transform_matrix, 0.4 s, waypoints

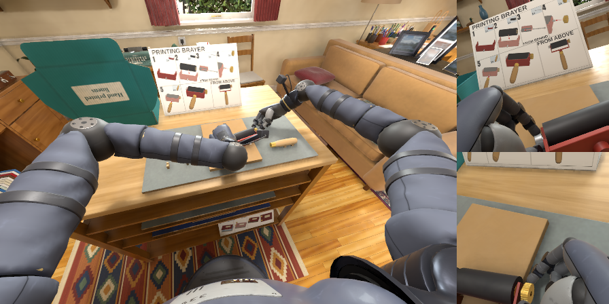R 595 -201 52, -50 61 -62, 86 28 -42, 11, tips 15 28 124, 16 66 125, 6 43 67, -9 40 59, -21 40 54. L 546 -75 54, 48 -21 -85, -85 -36 -39, 2, tips 16 -35 124, 17 -59 125, 7 -45 63, -11 -43 56, -22 -42 51. Head -8 49. Camera 115 -11 469, 66 -9 -75, -14 -99 0
right matrix: 0.081 0.863 -0.499 0.595 0.742 0.282 0.608 -0.201 0.666 -0.419 -0.618 0.052; gripper: 0.011; thumb: 0.015 0.028 0.124; index: 0.016 0.066 0.125; middle: 0.006 0.043 0.067; ring: -0.009 0.040 0.059; little: -0.021 0.040 0.054
left matrix: 0.225 -0.845 0.485 0.546 -0.909 -0.361 -0.209 -0.075 0.351 -0.394 -0.849 0.054; gripper: 0.002; thumb: 0.016 -0.035 0.124; index: 0.017 -0.059 0.125; middle: 0.007 -0.045 0.063; ring: -0.011 -0.043 0.056; little: -0.022 -0.042 0.051
head: -0.144 0.850

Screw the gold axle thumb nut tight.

right matrix: -0.273 0.945 -0.179 0.594 0.613 0.314 0.724 -0.202 0.741 0.088 -0.666 0.051; gripper: 0.016; thumb: 0.015 0.025 0.124; index: 0.016 0.067 0.125; middle: 0.006 0.044 0.069; ring: -0.009 0.040 0.060; little: -0.021 0.040 0.056
left matrix: 0.473 -0.869 -0.144 0.549 -0.813 -0.368 -0.452 -0.074 0.340 0.331 -0.880 0.051; gripper: 0.000; thumb: 0.017 -0.049 0.119; index: 0.019 -0.044 0.119; middle: 0.006 -0.045 0.064; ring: -0.010 -0.043 0.056; little: -0.021 -0.041 0.052
